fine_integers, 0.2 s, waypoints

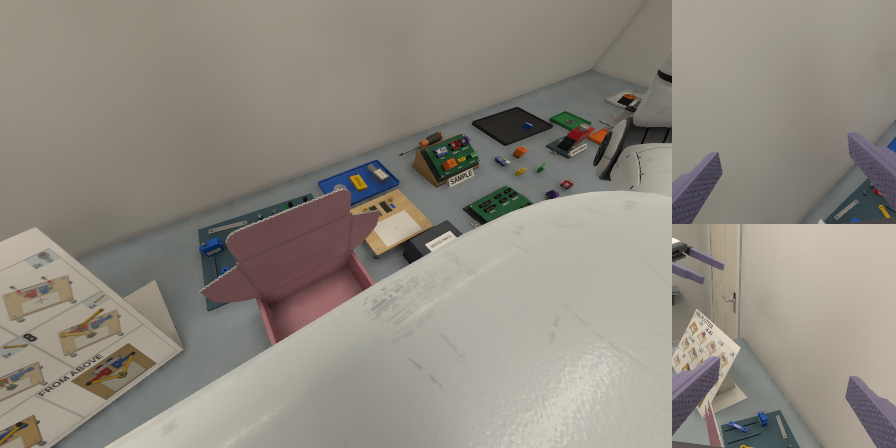R 352 -253 525, 51 81 -29, 84 -54 -2, 128. L 406 295 513, 77 -58 -28, -63 -77 -13, 128. Base. Head -30 54. Camera 133 -37 509, 50 -30 -81, -51 -86 0
35180,-25301,52525,-18854,-10186,-13803,12800,40649,29540,51338,21253,-8756,16684,12800,0,0,0,-5302,9466

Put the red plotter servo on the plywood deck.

35325,-25155,52425,-18854,-10187,-13803,12800,40651,29538,51336,21252,-8756,16683,12800,-16,-1,3,-5301,9464
